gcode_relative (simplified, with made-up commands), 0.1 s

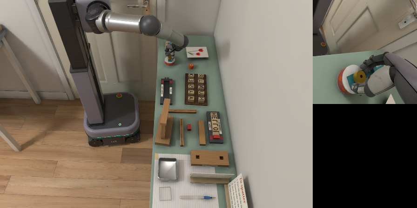R 444 -94 53, 0 0 -100, -36 93 0, 37, tips 12 14 104, 20 64 105, 5 64 105, -8 34 55. Base. Camera 234 -1249 1075, 7 61 -79, 99 -11 0

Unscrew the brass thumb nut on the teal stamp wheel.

G91 G1 X-1.2 Y-0.3 Z0.3 A0.1 B0.2 C-11.4 S37.1
